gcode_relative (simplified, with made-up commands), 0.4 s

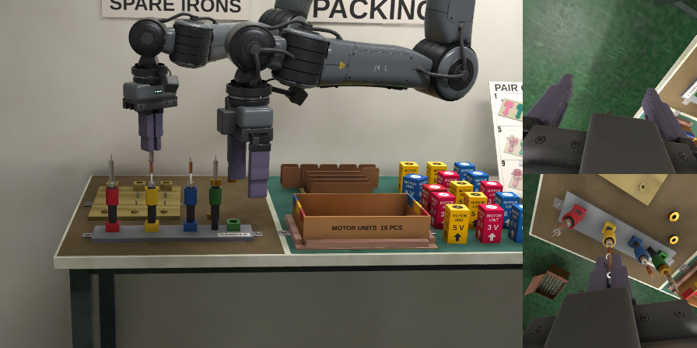R 468 -90 188, -1 0 -100, -90 -43 0, 8. L 383 253 205, 0 0 -100, 0 -100 0, 94. Base. Camera 736 1310 528, -32 -91 -27, -94 33 3

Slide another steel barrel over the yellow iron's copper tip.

T1 G91 G1 X0.1 Y-0.2 Z-28.0 A0.0 B0.0 C0.0 S6.1
